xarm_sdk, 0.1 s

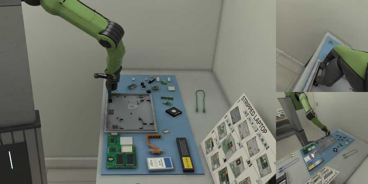R 194 -499 39, 0 3 -100, 96 -27 -1, 15, tips 15 26 124, 15 68 125, 7 44 71, -10 40 62. Base. Camera -1375 -117 978, 82 -28 -49, -30 -95 4
arm.set_servo_cartesian([194.3, -499.1, 38.9, -179.4, -1.7, 74.5])
arm.set_gripper_position(135)
arm.move_thumb(15.0, 26.0, 123.9)
arm.move_index(15.1, 68.4, 125.0)
arm.move_middle(6.7, 43.9, 70.6)
arm.move_ring(-10.0, 40.5, 61.8)
base.move(0.0, 0.0, 0.0)

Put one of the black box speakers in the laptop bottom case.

arm.set_servo_cartesian([193.6, -500.8, 50.7, -178.4, -3.2, 74.9])
arm.set_gripper_position(161)
arm.move_thumb(15.0, 24.2, 124.8)
arm.move_index(14.8, 69.4, 125.7)
arm.move_middle(6.7, 43.9, 72.6)
arm.move_ring(-9.9, 40.9, 66.0)
base.move(-0.1, 0.0, 0.0)
